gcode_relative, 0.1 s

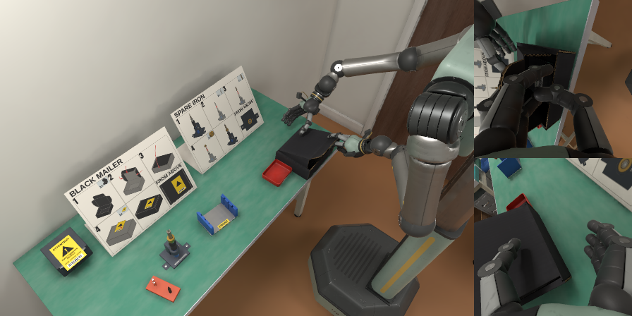R 571 -3 89, 12 79 -61, 87 -37 -31, 105, tips 0 -62 145, 23 60 146, 0 61 147, -23 60 147. L 358 -12 98, 71 -13 -69, -70 -8 -71, 22, tips 0 -16 119, 23 -9 147, 0 -56 145, -23 -8 147. Base. Camera 33 997 1232, 41 -47 -78, -75 -66 0

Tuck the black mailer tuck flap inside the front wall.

T1 G91 G1 X0.8 Y0.9 Z0.7 A-0.1 B0.6 C-1.1 S104.0
T2 G91 G1 X6.8 Y-1.7 Z-0.2 A0.0 B0.0 C0.0 S6.6
